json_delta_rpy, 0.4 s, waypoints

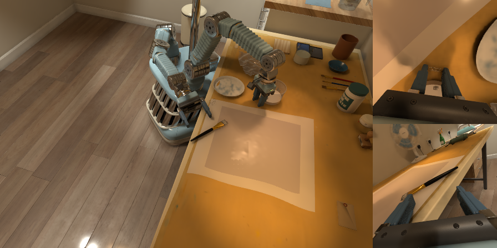R 297 615 757, 4 99 -16, 97 -8 -22, 94. L -3 641 764, -2 -1 -100, -8 -100 2, 32. Camera 734 1226 1580, -35 -56 -75, -88 47 5

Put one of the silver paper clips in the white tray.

{"right": {"position": {"x": -0.2, "y": 0.5, "z": -4.3}, "rotation": {"roll": -0.9, "pitch": -0.8, "yaw": 0.0}}, "left": {"position": {"x": 1.0, "y": -3.3, "z": 12.2}}}
